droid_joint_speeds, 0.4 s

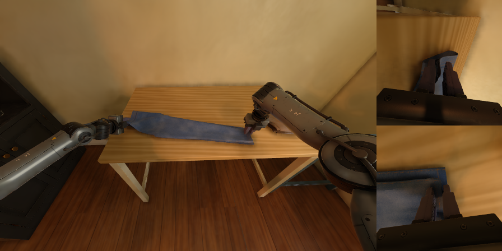R joints 107 15 -135 39 -66 37 -58, 716 -309 826, 18 0 -98, -5 -100 -1, 18. L joints 85 54 -91 78 -27 -18 10, 766 380 834, 84 -5 -53, 53 -2 85, 18. Torso joints 278. Base. Head 2 45. Camera 241 3 1334, 71 2 -71, 3 -100 0

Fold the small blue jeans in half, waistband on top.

[0.01, 0.02, -0.03, -0.03, 0.00, 0.04, -0.03, 0.51, 0.01, 0.08, 0.02, 0.13, -0.04, -0.04, 0.02, 0.77, 0.000, 0.000, 0.000, 0.000, 0.00, 0.00]
